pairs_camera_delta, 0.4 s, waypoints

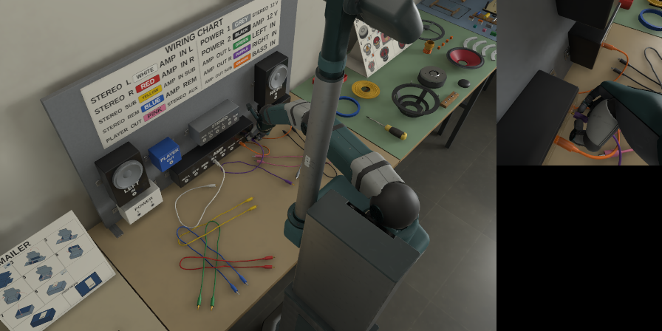R 6 -107 1759, -64 53 56, 60 -11 80, 6, tips 14 32 105, 18 61 107, 6 45 65. Base. Camera 1326, 0 -64 -77

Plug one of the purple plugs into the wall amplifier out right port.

position x=+15 y=+13 z=-11 grip=+1 thumb thumb_x=+4 thumb_y=+0 thumb_z=+1 index index_x=-1 index_y=+2 index_z=+0 middle middle_x=+0 middle_y=-1 middle_z=+9
